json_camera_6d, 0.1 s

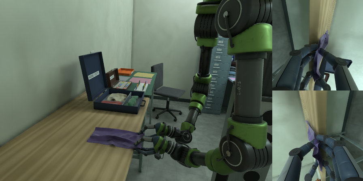R 27 246 947, -97 23 11, 25 93 26, 0, tips 0 -7 146, 12 6 147, -12 6 148. L 8 278 850, -93 15 34, -25 -93 -26, 0, tips 0 10 147, 12 -8 148, -12 -6 148. Base. Camera 1356, 5 -95 -31
{"right": {"position": [0.027, 0.246, 0.947], "rotation": [0.044, -0.275, 0.960, 0.254, 0.933, 0.256], "gripper": 0.000, "thumb": [0.000, -0.007, 0.146], "index": [0.012, 0.006, 0.147], "middle": [-0.012, 0.006, 0.148]}, "left": {"position": [0.008, 0.278, 0.850], "rotation": [-0.278, 0.325, -0.904, -0.249, -0.933, -0.260], "gripper": 0.000, "thumb": [0.000, 0.010, 0.147], "index": [0.012, -0.008, 0.148], "middle": [-0.012, -0.006, 0.148]}, "base": [0.000, 0.000, 0.000]}

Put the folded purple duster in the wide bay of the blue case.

{"right": {"position": [0.025, 0.246, 0.947], "rotation": [0.043, -0.276, 0.960, 0.249, 0.934, 0.257], "gripper": 0.000, "thumb": [0.000, 0.024, 0.125], "index": [0.012, -0.019, 0.133], "middle": [-0.012, -0.022, 0.132]}, "left": {"position": [0.007, 0.278, 0.850], "rotation": [-0.279, 0.325, -0.904, -0.249, -0.933, -0.259], "gripper": 0.000, "thumb": [0.000, -0.022, 0.127], "index": [0.012, 0.019, 0.134], "middle": [-0.012, 0.017, 0.134]}, "base": [0.000, 0.000, 0.000]}
